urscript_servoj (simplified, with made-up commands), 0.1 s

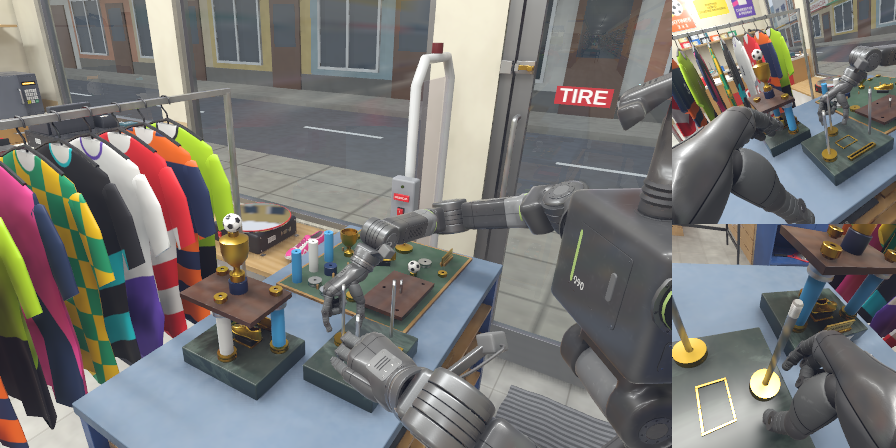R joints 56 50 -58 103 63 -57 42, 517 -161 979, -6 34 -94, 98 20 1, 34, tips 15 13 124, 15 81 126, 6 43 71, -10 41 62, -22 40 56. L joints 52 51 -31 97 109 -67 -12, 476 174 1138, -10 -56 -82, -64 67 -38, 96, tips 15 12 123, 21 -106 124, 4 -106 125, -13 -107 122, -28 -104 102. Torso joints 355. Base. Camera 563 691 1606, -3 -91 -40, -100 3 0
right: servoj([0.9752, 0.8714, -1.0085, 1.7933, 1.0927, -0.9974, 0.7367])
right: rq_move(165)
right: set_thumb([0.015, 0.013, 0.124])
right: set_index([0.015, 0.081, 0.126])
right: set_middle([0.006, 0.043, 0.071])
right: set_ring([-0.010, 0.041, 0.062])
right: set_little([-0.022, 0.040, 0.056])
left: servoj([0.9144, 0.8914, -0.5431, 1.6920, 1.9057, -1.1704, -0.2139])
left: rq_move(0)
left: set_thumb([0.015, 0.012, 0.123])
left: set_index([0.021, -0.106, 0.124])
left: set_middle([0.004, -0.106, 0.125])
left: set_ring([-0.013, -0.107, 0.122])
left: set_little([-0.028, -0.104, 0.102])
set_torso([0.355])
set_base([0.000, 0.000, 0.0000])

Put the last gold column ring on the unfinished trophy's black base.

right: servoj([0.9833, 0.9880, -0.9975, 1.7925, 1.2163, -0.9937, 0.5150])
right: rq_move(167)
right: set_index([0.015, 0.079, 0.125])
right: set_middle([0.006, 0.044, 0.074])
right: set_ring([-0.010, 0.040, 0.064])
right: set_little([-0.022, 0.039, 0.057])
left: servoj([0.9143, 0.8919, -0.5429, 1.6929, 1.9055, -1.1702, -0.2132])
set_base([0.000, 0.000, -0.0001])
